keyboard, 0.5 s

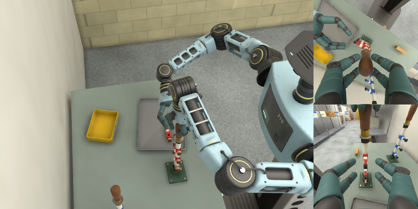R 56 1161 782, 15 34 -93, -99 0 -16, 42, tips 19 -29 131, 19 29 131, -19 29 131, -19 -29 131. L 73 1046 687, 0 100 0, 62 0 -78, 22, tips 19 19 131, 19 -19 131, -19 -19 131, -19 19 131. Base. Camera 1403, -1 80 60, 100 1 0

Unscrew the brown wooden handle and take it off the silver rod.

L> w1 x1
